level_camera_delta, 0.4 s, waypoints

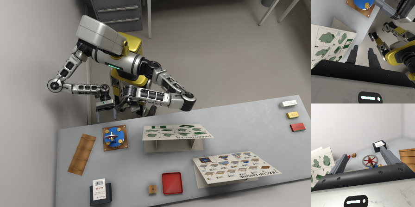R -286 1097 317, 17 -1 -99, -98 15 -17, 96. L -111 1001 363, 0 100 0, -40 0 92, 31. Base. Camera 1329, 1 93 36, 100 -2 0

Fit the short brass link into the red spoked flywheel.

done
